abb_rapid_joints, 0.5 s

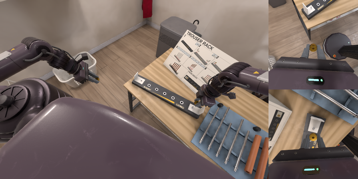R joints 102 27 -129 89 -56 11 -137, 515 -168 111, 0 -1 -100, -95 -32 0, 25. L joints 97 126 -105 125 -63 13 46, 300 413 194, 35 -36 -86, -71 -71 0, 25. Torso joints 719. Base. Head 31 60. Camera 111 37 693, 43 26 -87, 51 -86 0
T_ROB_R: MoveAbsJ [102.1,26.6,-129.4,88.6,-56.4,11.3,-136.9], vmax, fine, tool0;
T_ROB_R: g_MoveTo 25.1;
T_ROB_L: MoveAbsJ [97.2,125.6,-105.5,125.4,-63.3,12.5,45.5], vmax, fine, tool0;
T_ROB_L: g_MoveTo 25.0;
Set_torso [719.3];
Set_base [0.0,0.0,0.0];
Set_head [31.0,60.0];

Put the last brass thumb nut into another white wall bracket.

T_ROB_R: MoveAbsJ [99.6,26.2,-130.3,86.4,-54.6,10.5,-138.0], vmax, fine, tool0;
T_ROB_R: g_MoveTo 1.3;
T_ROB_L: MoveAbsJ [97.2,125.5,-105.4,125.5,-63.3,12.5,45.6], vmax, fine, tool0;
T_ROB_L: g_MoveTo 0.8;
Set_base [0.1,-0.2,0.0];
Set_head [30.9,60.0];
